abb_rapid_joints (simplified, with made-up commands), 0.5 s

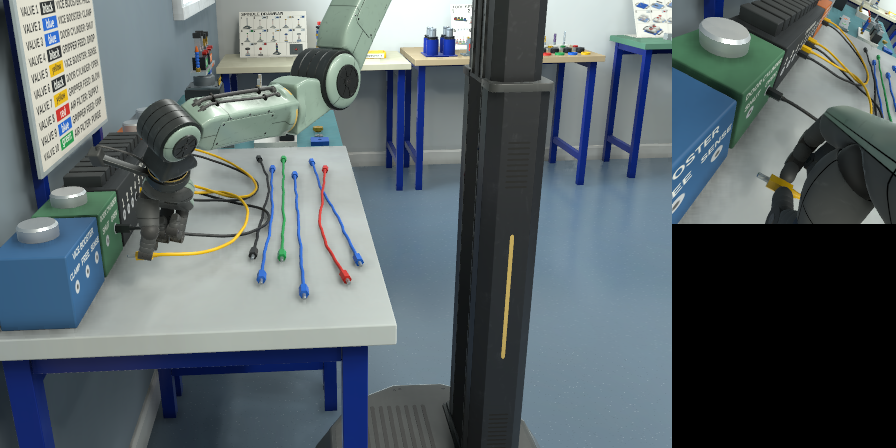R joints -48 32 60 -29 -106 137, 544 346 899, 22 12 -97, 3 -99 -12, 0, tips 23 42 128, 25 68 132, 8 54 75, -14 53 66. Torso joints 768. Base. Camera 275 1443 1357, -3 -94 -35, -100 4 -1
MoveAbsJ [-48.3,32.1,59.7,-29.4,-106.0,137.0], v10, fine, tool0;
g_MoveTo 0.2;
Set_thumb [23.1,41.9,128.4];
Set_index [24.6,68.0,131.6];
Set_middle [8.0,54.4,74.6];
Set_ring [-13.7,52.6,66.2];
Set_torso [768.3];
Set_base [0.0,0.0,0.0];

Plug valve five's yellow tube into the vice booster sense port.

MoveAbsJ [-45.6,37.8,49.6,-29.2,-101.1,136.7], v100, fine, tool0;
g_MoveTo 0.0;
Set_thumb [26.1,53.9,122.4];
Set_index [27.6,56.0,123.6];
Set_middle [8.0,54.4,75.6];
Set_ring [-13.7,51.6,67.2];
Set_base [-0.1,0.0,0.0];
